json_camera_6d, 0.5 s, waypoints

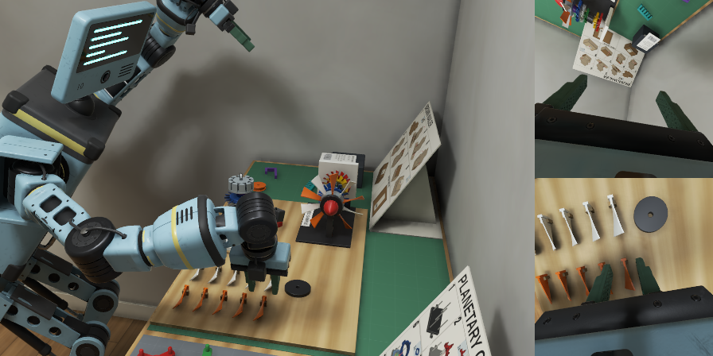R -8 222 1107, 6 73 69, 98 9 -18, 38. L -54 -367 1456, 69 63 35, -11 -39 91, 110. Base. Camera 1503, 2 -92 -39
{"right": {"position": [-0.008, 0.222, 1.107], "rotation": [0.190, -0.682, 0.706, 0.980, 0.091, -0.177], "gripper": 0.038}, "left": {"position": [-0.054, -0.367, 1.456], "rotation": [-0.714, 0.670, 0.202, -0.110, -0.392, 0.913], "gripper": 0.110}, "base": [0.000, 0.000, 0.000]}

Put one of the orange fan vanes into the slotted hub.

{"right": {"position": [-0.006, 0.238, 1.131], "rotation": [0.191, -0.681, 0.706, 0.980, 0.090, -0.178], "gripper": 0.019}, "left": {"position": [-0.054, -0.367, 1.456], "rotation": [-0.714, 0.670, 0.202, -0.110, -0.392, 0.913], "gripper": 0.110}, "base": [0.000, 0.000, 0.000]}
